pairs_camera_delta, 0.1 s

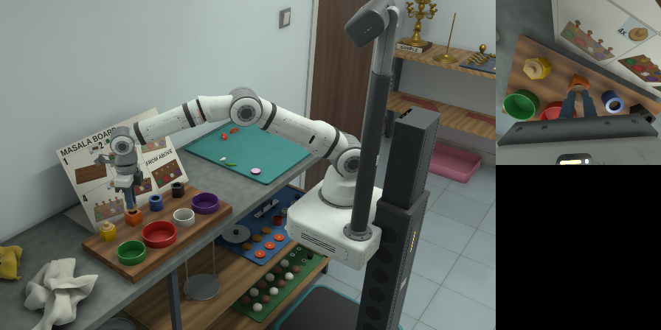R -371 119 1599, -1 86 52, 12 -51 85, 15. Base. Camera 1043, 1 -86 -52

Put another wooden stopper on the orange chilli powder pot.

position x=+0 y=+5 z=+3 grip=-6 | base forward=+0 left=+0 turn_left=+0.0
